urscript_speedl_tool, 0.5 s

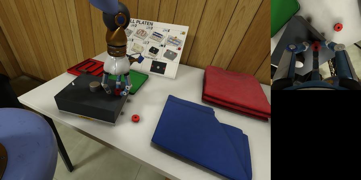R -47 318 417, 0 100 1, -3 1 -100, 24, tips 0 -20 147, 19 10 146, -17 9 147. Camera 416, 4 60 80, 100 -7 0

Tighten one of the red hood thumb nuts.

speedl(in_tool([0.000, -0.002, 0.000, 0.00, -0.01, 1.29]), a=5)
rq_move(238)
set_thumb([0.000, 0.000, 0.000])
set_index([0.000, 0.000, 0.000])
set_middle([0.000, 0.000, 0.000])
